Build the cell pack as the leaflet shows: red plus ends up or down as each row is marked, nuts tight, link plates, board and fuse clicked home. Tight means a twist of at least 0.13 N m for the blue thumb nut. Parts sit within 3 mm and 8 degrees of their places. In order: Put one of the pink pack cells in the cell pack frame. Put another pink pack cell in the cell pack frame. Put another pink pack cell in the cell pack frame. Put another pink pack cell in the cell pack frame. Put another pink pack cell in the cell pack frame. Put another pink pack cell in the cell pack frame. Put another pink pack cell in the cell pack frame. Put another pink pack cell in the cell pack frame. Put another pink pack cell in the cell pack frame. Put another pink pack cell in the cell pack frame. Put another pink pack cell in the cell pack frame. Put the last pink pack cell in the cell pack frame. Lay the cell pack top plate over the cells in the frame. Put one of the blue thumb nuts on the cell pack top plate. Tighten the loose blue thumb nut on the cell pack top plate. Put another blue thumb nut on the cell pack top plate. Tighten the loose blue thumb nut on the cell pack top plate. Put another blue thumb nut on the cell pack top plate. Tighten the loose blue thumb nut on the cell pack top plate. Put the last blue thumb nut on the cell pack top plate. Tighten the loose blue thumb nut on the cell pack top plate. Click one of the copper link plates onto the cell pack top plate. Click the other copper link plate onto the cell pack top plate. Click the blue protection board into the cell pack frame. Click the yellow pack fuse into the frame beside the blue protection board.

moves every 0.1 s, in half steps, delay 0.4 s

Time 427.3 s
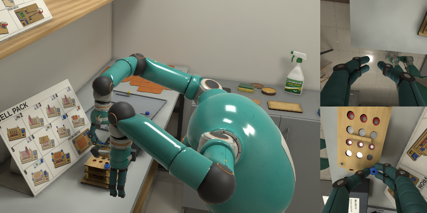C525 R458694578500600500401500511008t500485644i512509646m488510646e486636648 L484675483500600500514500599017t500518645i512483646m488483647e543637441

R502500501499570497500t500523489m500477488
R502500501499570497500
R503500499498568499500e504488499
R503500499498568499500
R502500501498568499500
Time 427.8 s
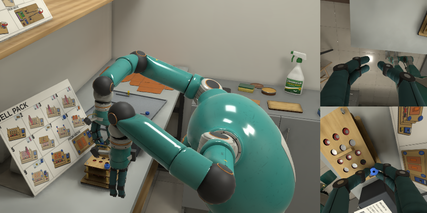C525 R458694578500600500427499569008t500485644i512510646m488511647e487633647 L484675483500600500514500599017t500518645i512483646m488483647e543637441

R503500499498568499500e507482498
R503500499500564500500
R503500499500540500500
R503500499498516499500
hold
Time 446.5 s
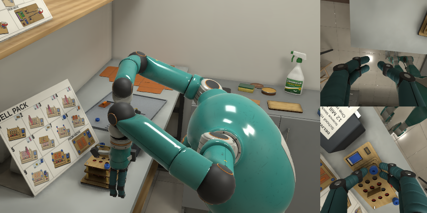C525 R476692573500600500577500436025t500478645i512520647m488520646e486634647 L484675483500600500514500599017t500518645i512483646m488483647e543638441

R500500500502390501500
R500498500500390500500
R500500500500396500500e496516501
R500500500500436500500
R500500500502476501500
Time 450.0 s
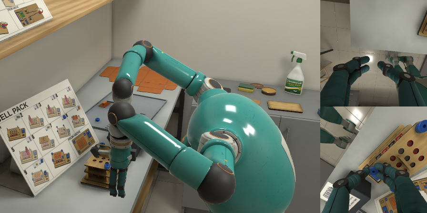C525 R476693572500600501409500458010t500484645i512510646m488511646e492620644 L484675483500600500514500599017t500518645i512483646m488483647e543637441

R502500501498614499500
R502500501498616499500e523468482
R502502501499616497500
R502502501501608498500e524468478
R502500501500568500500
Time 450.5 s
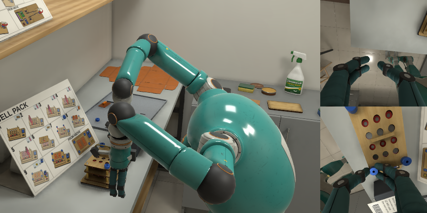C525 R476693573500600500421500561009t500484645i512510646m488511646e497612641 L484675483500600500514500599017t500518645i512483646m488483647e543637441

hold
R502502501500504500500
hold
hold
R502500501500496500500t500508497i500494498m500494498
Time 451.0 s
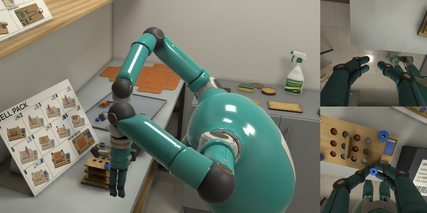C525 R476693573500600500502500600010t500484645i512510646m488511646e502604636 L484675483500600500514500599017t500518645i512483646m488483647e543637441

R502498501500492500500t500503499i500498499m500498499
R502498501500484500500t500499500i500501500m500501500
R503498499500470500500t500498500i500502500m500502500
R503498499500436500500t500497500i500503500m500503500
R502498501502402501500t500496500i500504500m500505500e480526517
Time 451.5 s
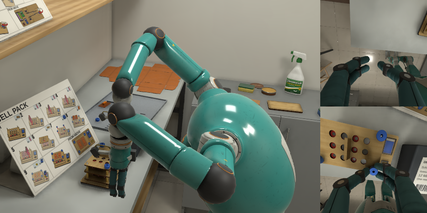C525 R476693573500600500504500600010t500484645i512510646m488511646e502604636 L484675483500600500514500599017t500518645i512483646m488483647e543637441

R500500500502388501500t500496500i500508499m500507500
R498500499500384500500t500499500i500508499e479532514
R498500499500384500500i500505500m500504500
R500500500502384501500
R500500500502384501500e482530511
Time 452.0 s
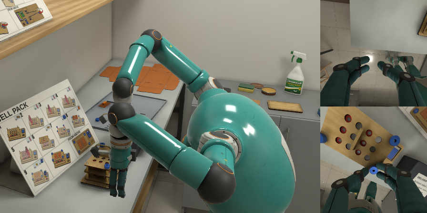C525 R477692573500600500458500591017t500480646i512514647m488514646e499608639 L484675483500600500514500599017t500518645i512483646m488483647e543637441

R500500500500384500500
R500498500500384500500e487526508
R500500500502384501500
R500500500502384501500e488524505
R500500500502384501500
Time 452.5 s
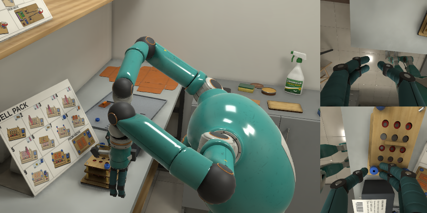C525 R477693573500600500400500504025t500479646i512521647m488520646e494617643 L484675483500600500514500599017t500518645i512483646m488483647e543637441

R500500500502384501500
R500502500502384501500e489526503
R500500500500384500500
R500500500500384500500e491524503
R500500500502384501500
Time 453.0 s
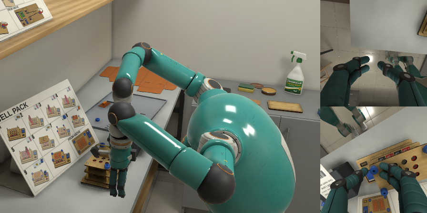C525 R477692573500600500450500414025t500479646i512521647m488520646e490624645 L484675483500600500514500599017t500518645i512483646m488483647e543637441

R500500500502384501500e492518498
R500500500502384501500
R500500500502384501500
R500502500502384501500e493522502
R498500499502384501500
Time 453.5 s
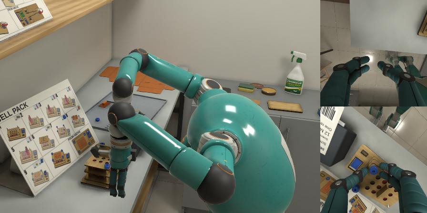C525 R477692573500600500553500415025t500479646i512521647m488520646e487631647 L484675483500600500514500599017t500518645i512483646m488483647e543638441

R501500498502384501500e495518503
R500500500500384500500
R500500500500384500500e496516501
R500500500502392501500
R500500500501432503500
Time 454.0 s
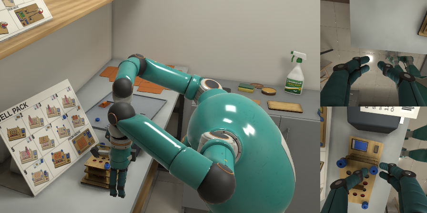C525 R476692573500600500600500508025t500479646i512521647m488520646e485637647 L484675483500600500514500599017t500518645i512483646m488483647e543637441

hold
R500500500500496500500
hold
hold
R500500500500502500500t500504500i500496500m500496500
